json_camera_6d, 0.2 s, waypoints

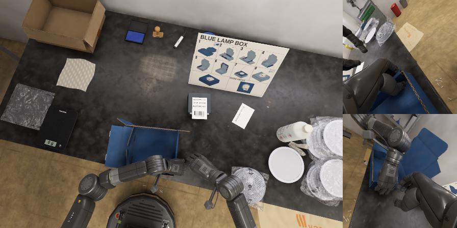R 100 240 946, -14 12 98, -77 -63 -3, 28, tips 15 26 124, 21 69 125, 4 68 125, -12 68 122, -27 71 109. L 21 277 1054, -6 14 99, -97 -23 -3, 4, tips 16 -34 124, 20 -53 125, 4 -52 124, -12 -59 120, -28 -56 109. Base. Camera 1113, 0 -23 -97
{"right": {"position": [0.100, 0.240, 0.946], "rotation": [-0.618, 0.763, -0.187, -0.773, -0.634, -0.033], "gripper": 0.028, "thumb": [0.015, 0.026, 0.124], "index": [0.021, 0.069, 0.125], "middle": [0.004, 0.068, 0.125], "ring": [-0.012, 0.068, 0.122], "little": [-0.027, 0.071, 0.109]}, "left": {"position": [0.021, 0.277, 1.054], "rotation": [-0.227, 0.963, -0.146, -0.972, -0.233, -0.026], "gripper": 0.004, "thumb": [0.016, -0.034, 0.124], "index": [0.020, -0.053, 0.125], "middle": [0.004, -0.052, 0.124], "ring": [-0.012, -0.059, 0.120], "little": [-0.028, -0.056, 0.109]}, "base": [0.000, 0.000, 0.000]}

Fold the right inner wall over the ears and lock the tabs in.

{"right": {"position": [0.095, 0.245, 0.938], "rotation": [-0.619, 0.766, -0.176, -0.773, -0.633, -0.035], "gripper": 0.028, "thumb": [0.015, 0.026, 0.124], "index": [0.021, 0.069, 0.126], "middle": [0.004, 0.069, 0.125], "ring": [-0.013, 0.068, 0.121], "little": [-0.027, 0.071, 0.109]}, "left": {"position": [0.017, 0.283, 1.048], "rotation": [-0.229, 0.964, -0.136, -0.972, -0.234, -0.022], "gripper": 0.000, "thumb": [0.017, -0.051, 0.117], "index": [0.021, -0.043, 0.121], "middle": [0.005, -0.048, 0.122], "ring": [-0.012, -0.059, 0.121], "little": [-0.027, -0.056, 0.109]}, "base": [-0.002, 0.001, 0.000]}
